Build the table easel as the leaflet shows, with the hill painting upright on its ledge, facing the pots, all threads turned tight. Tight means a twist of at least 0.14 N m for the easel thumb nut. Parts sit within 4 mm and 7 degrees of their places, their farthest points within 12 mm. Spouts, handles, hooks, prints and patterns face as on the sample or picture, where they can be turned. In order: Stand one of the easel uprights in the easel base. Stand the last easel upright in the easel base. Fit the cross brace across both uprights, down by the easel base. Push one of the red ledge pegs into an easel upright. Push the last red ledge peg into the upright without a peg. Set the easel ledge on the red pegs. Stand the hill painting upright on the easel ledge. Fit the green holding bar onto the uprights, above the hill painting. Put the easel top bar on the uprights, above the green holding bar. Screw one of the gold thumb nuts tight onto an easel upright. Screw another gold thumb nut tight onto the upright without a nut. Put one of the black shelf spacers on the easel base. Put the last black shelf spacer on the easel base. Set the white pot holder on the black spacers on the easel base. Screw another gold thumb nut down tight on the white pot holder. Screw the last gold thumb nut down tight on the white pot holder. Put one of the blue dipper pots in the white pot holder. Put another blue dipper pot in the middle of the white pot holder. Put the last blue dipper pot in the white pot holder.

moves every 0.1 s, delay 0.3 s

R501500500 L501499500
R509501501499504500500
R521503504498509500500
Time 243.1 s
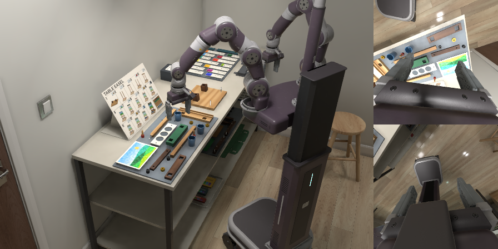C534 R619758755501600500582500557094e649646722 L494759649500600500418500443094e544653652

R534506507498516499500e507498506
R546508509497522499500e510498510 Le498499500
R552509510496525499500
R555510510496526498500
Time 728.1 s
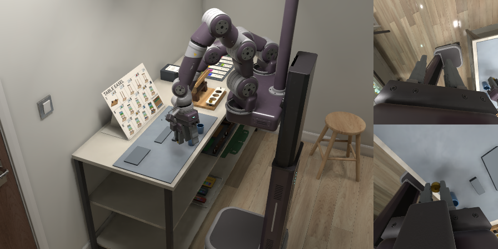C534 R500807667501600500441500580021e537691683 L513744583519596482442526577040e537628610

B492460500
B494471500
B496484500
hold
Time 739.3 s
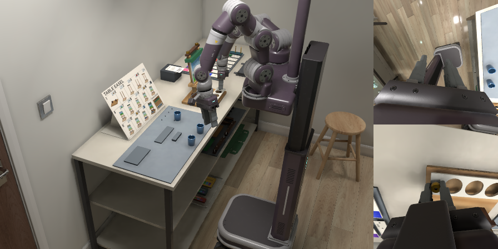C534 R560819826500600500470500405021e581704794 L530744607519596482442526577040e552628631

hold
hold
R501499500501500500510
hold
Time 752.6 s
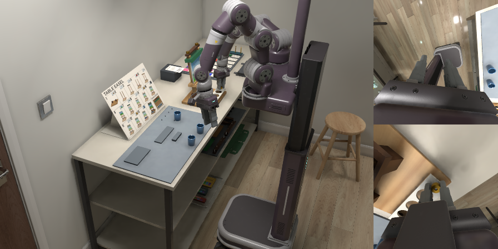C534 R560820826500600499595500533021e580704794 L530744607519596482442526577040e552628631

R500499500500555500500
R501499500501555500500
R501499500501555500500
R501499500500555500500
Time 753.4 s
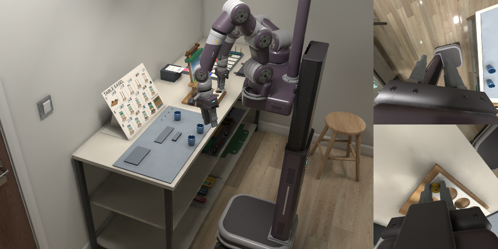C534 R560820826501600500526499403021e580704794 L530744607519596482442526577040e552628631

R501499500500542500500
R501499500500528500500
R501499500500515500500
hold
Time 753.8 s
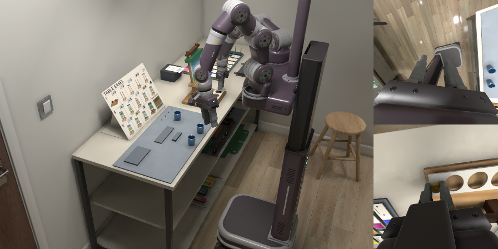C534 R560820826500600500454500411021e581705794 L530744607519596482442526577040e552628631

hold
R501499500500499500510
hold
hold
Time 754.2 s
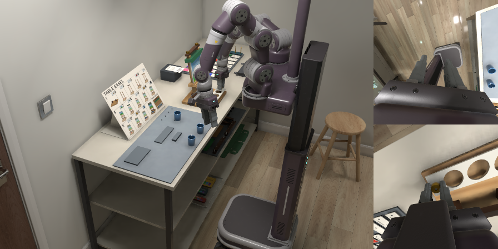C534 R560820826500600500442500418021e581705794 L530744607519596482442526577040e552628631

hold
R500499499500497500500
R500499499500479500500
R500499499500458500500
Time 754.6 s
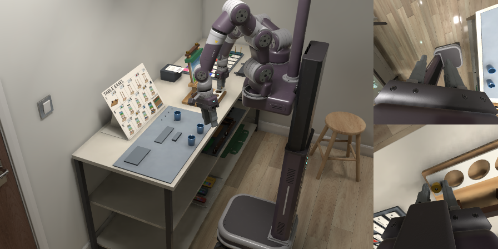C534 R560820826501600500443500418031e581705794 L530744607519596482442526577040e552628631

R501499499500449500500
R501499499500448501500
R501499500500447501500
R501499500500447500500
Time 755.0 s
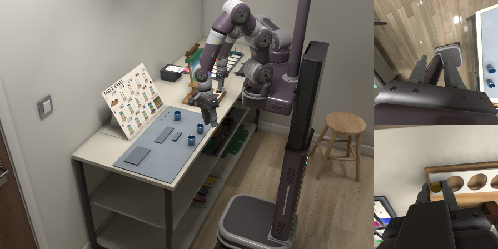C534 R560820826501600500490500400031e581705794 L530744607519596482442526577040e552628631

R501499499500448500500
R500499499500447500500
R501499499500447500500
R501499499500447500500
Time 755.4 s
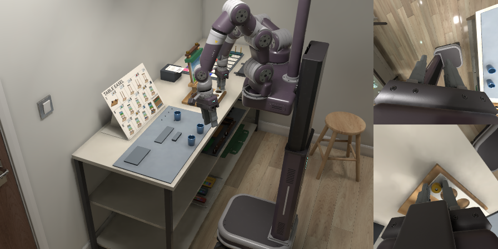C534 R560820826500600499563499422031e581704794 L530744607519596482442526577040e552628631

R501499500500447500500
R501499500500448500500
R501499499500448500500
R500499499500448500500
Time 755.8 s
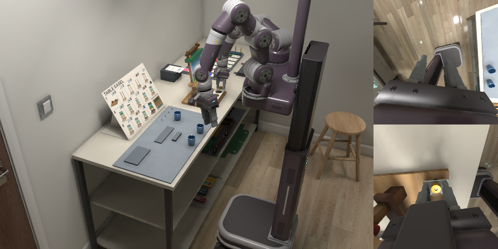C534 R560820826500600500600500491031e581704794 L530744607519596482442526577040e552628631

R500499499500447500500
R501499499500447500500
R501499499500448500500
R501499500500447500500
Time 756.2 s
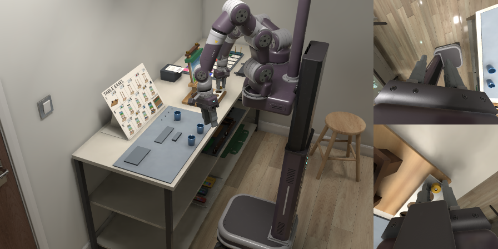C534 R560820826501600499577500564031e581704794 L530744607519596482442526577040e552628631

R501499500500447500500
R501499499500448500500
R501499499500448501500
R500499499500447501500
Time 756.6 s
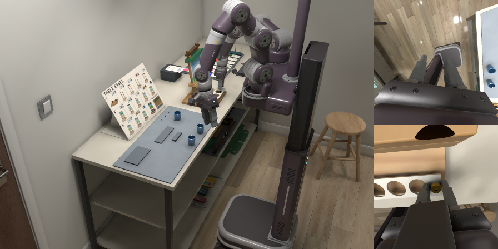C534 R560820826501600499510500600031e581704794 L530744607519596482442526577040e552628631

R501499500501447500500
R501499500501447500500
R501499499500447500500
R500499499500448500500
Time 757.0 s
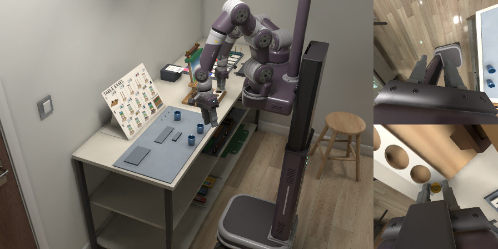C534 R560820826500600500437500577031e581704794 L530744607519596482442526577040e552628631

R500499500501448500500
R501499500501451500500
R501499499500469500500
R501499499500489500500
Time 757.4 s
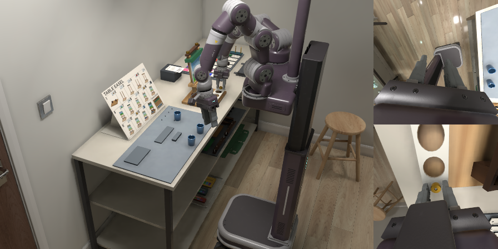C534 R560820826500600500401500510031e581704794 L530744607519596482442526577040e552628631

hold
R500499500500500500482
hold
hold
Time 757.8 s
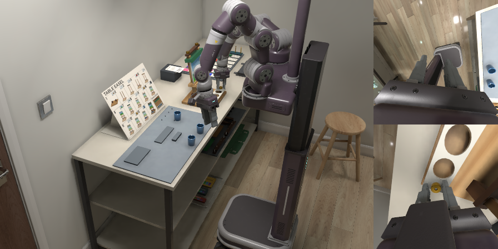C534 R560820826501600500402501482031e581704794 L530744607519596482442526577040e552628631

hold
R501499499500504500500
R501499499500523501500
R501499499500543501500
R501499499500553500500
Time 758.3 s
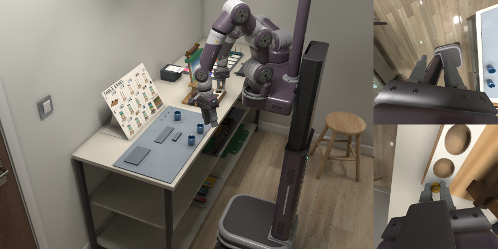C534 R560820826501600500401501483021e581704794 L530744607519596482442526577040e552628631

R500499499500555500500
R500499499500555500500
R500499500500555500500
R500499500500555500500
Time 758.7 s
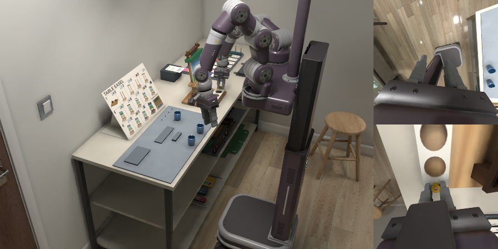C534 R560820826500600500406500534021e581704794 L530744607519596482442526577040e552628631

R500499500500555501500
R500499500500555501500
R500499500500555500500
R500499500500555500500
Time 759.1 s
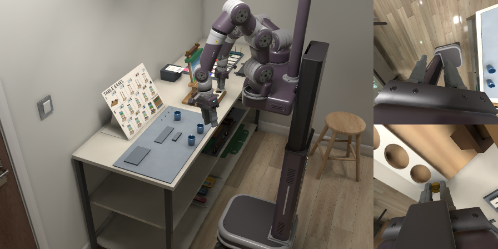C534 R560820826501600500471500596021e581704794 L530744607519596482442526577040e552628631

R500499500500555501500
R500499500500555501500
R500499500500555501500
R500499500500555501500
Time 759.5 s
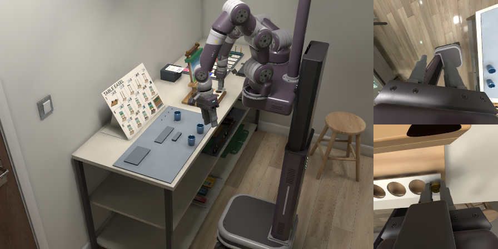C534 R560820826501600500550500587021e580704794 L530744607519596482442526577040e552628631

R500499500500555501490
R500499500500555500500
R500499500500555500500
R501499500500555501500
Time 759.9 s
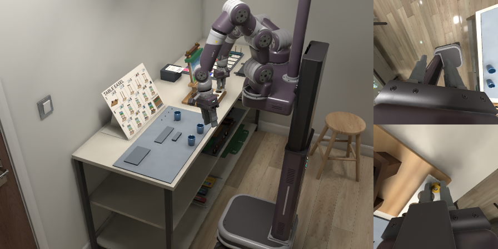C534 R560820826500600500597500522021e580704794 L530744607519596482442526577040e552628631

R501499500500555501500
R501499500500555500500
R501499500500555500500
R501499500500555500500
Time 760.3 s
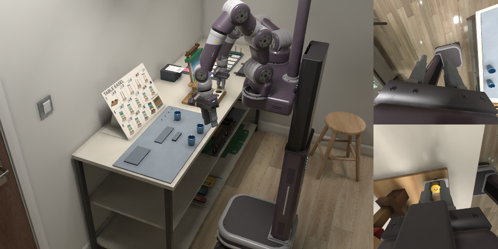C534 R560820826500600499583499444021e581704794 L530744607519596482442526577040e552628631

R501499500500555500500
R501499500500555500500
R501499500500553500500
R501499500500542500500
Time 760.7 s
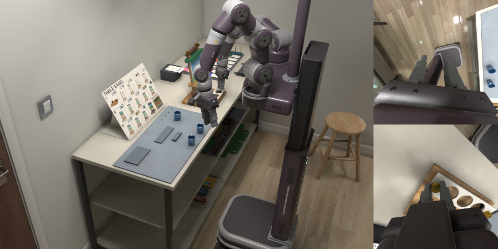C534 R560820826500600500516500401021e581704794 L530744607519596482442526577040e552628631

R501499500500528500500
R501499500500514500500
R501499500500505500500
hold
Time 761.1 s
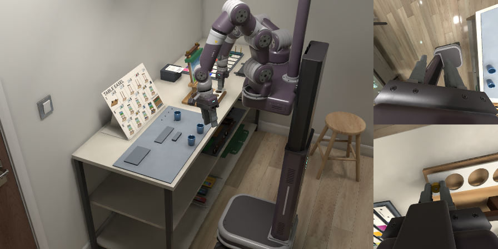C534 R560820826500600500450500414021e581704794 L530744607519596482442526577040e552628631

hold
R501499500500500500510
hold
hold
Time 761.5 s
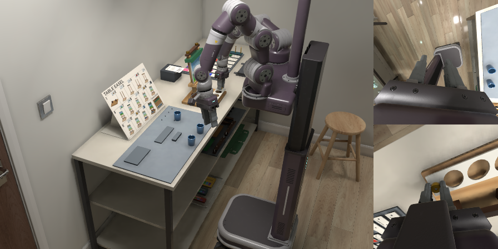C534 R560820826500600500443500418021e581704794 L530744607519596482442526577040e552628631

hold
R501500499500496500500
R501499499500478500500
R500499499500459500500
